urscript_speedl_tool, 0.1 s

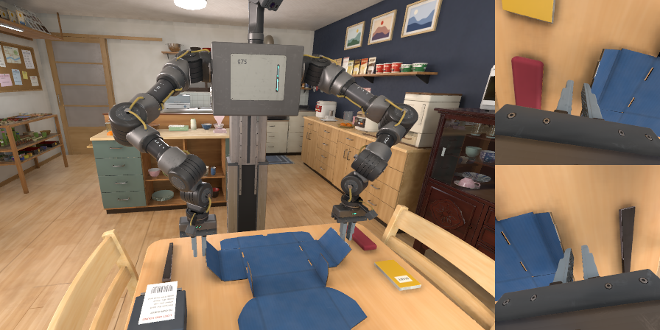R -143 518 675, 0 100 0, -98 0 -20, 16. L 365 518 774, 0 100 0, -98 0 -19, 16. Base. Camera 1290, 1 31 95, 100 -2 0

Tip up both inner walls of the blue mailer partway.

speedl(in_tool([-0.177, 0.075, 0.013, 0.00, 0.00, 0.00]), a=5) # right
rq_move(218) # right
speedl(in_tool([-0.169, -0.062, 0.009, 0.00, 0.00, 0.00]), a=5) # left
rq_move(218) # left
set_base([0.000, 0.000, 0.00])
